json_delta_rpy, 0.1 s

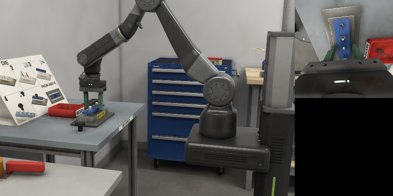R 611 -59 61, 0 0 -100, 100 1 0, 54. Base. Camera 9 1271 428, 25 -94 -22, -97 -26 0

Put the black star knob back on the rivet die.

{"arm": {"position": {"x": 0.1, "y": 0.0, "z": 3.5}}}
